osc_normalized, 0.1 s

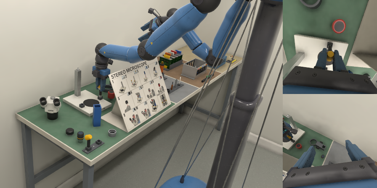R 578 -125 370, 75 14 -64, 47 -80 38, 94. L 616 169 97, -1 0 -100, -100 4 1, 22. Base. Camera -400 1294 857, 49 -74 -46, -80 -59 11

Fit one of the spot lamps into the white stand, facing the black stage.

[0.000, 0.000, 0.000, 0.000, 0.000, 0.000, -1.00, 0.000, -0.003, -0.014, 0.000, 0.000, 0.000, 1.00, 0.000, 0.000, 0.000]
